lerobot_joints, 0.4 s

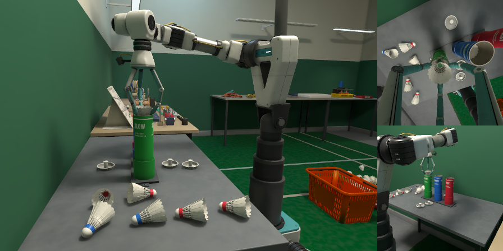R joints 105 8 -101 64 -76 87 20, 599 80 254, 0 0 -100, -83 -56 0, 50, tips 0 -32 199, 27 16 199, -27 16 199. Torso joints 318. Base. Camera 699 935 374, -29 -94 -20, -96 29 2
{"j1.pos": 105.2, "j2.pos": 8.5, "j3.pos": -100.8, "j4.pos": 64.4, "j5.pos": -75.9, "j6.pos": 87.0, "j7.pos": 20.2, "grip.pos": 29, "thumb_x.pos": 0.0, "thumb_y.pos": -32.3, "thumb_z.pos": 199.3, "index_x.pos": 26.9, "index_y.pos": 15.7, "index_z.pos": 199.5, "middle_x.pos": -26.8, "middle_y.pos": 15.8, "middle_z.pos": 199.2, "t1.pos": 317.7, "forward.pos": 0.0, "left.pos": 0.0, "turn_left.pos": 0.0}

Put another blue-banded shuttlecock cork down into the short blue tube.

{"j1.pos": 106.8, "j2.pos": 8.4, "j3.pos": -99.9, "j4.pos": 63.7, "j5.pos": -74.8, "j6.pos": 88.8, "j7.pos": 19.7, "grip.pos": 44, "thumb_x.pos": 0.0, "thumb_y.pos": -45.4, "thumb_z.pos": 199.3, "index_x.pos": 39.3, "index_y.pos": 22.3, "index_z.pos": 199.2, "middle_x.pos": -39.3, "middle_y.pos": 22.5, "middle_z.pos": 198.9, "t1.pos": 317.7, "forward.pos": 0.0, "left.pos": -0.2, "turn_left.pos": 0.0}
